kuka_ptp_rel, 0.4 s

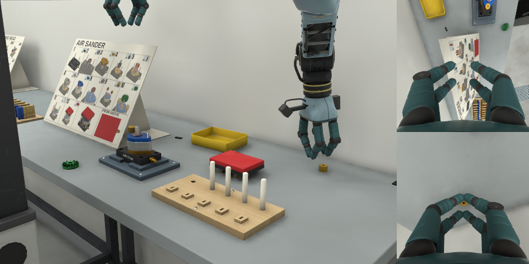R joints 65 47 -102 71 -106 53 152, 513 -332 931, 10 -5 -99, 48 88 0, 0, tips 18 -5 130, 19 9 131, -19 6 130, -19 -7 130. L joints 103 60 -100 129 -85 87 -118, 373 190 1213, 0 0 -100, -99 10 0, 26, tips 19 21 131, 19 -21 131, -19 -21 131, -19 21 131. Torso joints 930. Base. Camera -324 -785 1258, 67 68 -29, 71 -71 -1

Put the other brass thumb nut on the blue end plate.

R: PTP_REL {A1 -0.79, A2 -0.44, A3 1.16, A4 -4.61, A5 7.17, A6 -0.68, A7 -42.07}
R: GRIP(34.5)
R: SET_thumb({thumb_x 0.0, thumb_y -21.0, thumb_z 1.9})
R: SET_index({index_x 0.0, index_y 17.8, index_z 1.8})
R: SET_middle({middle_x 0.0, middle_y 21.2, middle_z 0.9})
R: SET_ring({ring_x 0.0, ring_y -21.3, ring_z 1.4})
L: PTP_REL {A1 -0.02, A2 0.04, A3 -0.01, A4 -0.04, A5 -0.01, A6 -0.02, A7 -0.09}
L: GRIP(26.1)
